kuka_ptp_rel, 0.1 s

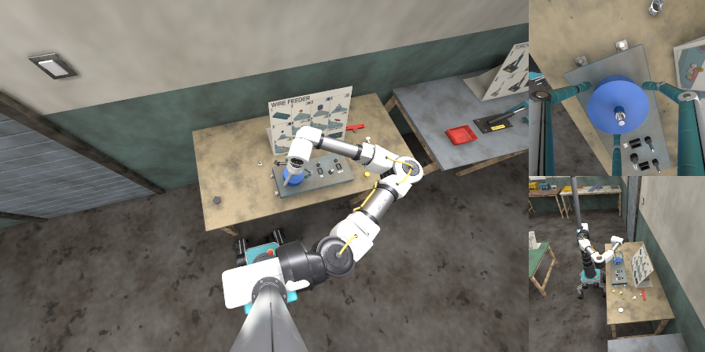R joints 92 65 -85 123 -95 94 -73, 420 -241 71, 5 -7 -100, 65 -76 9, 111, tips 0 -62 199, 53 31 199, -54 31 199. Torso joints 277. Base. Camera 117 -22 975, 35 -8 -93, -24 -97 0

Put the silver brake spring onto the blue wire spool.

PTP_REL {A1 0.91, A2 -0.05, A3 0.72, A4 0.02, A5 1.16, A6 1.09, A7 0.04}
GRIP(112.0)
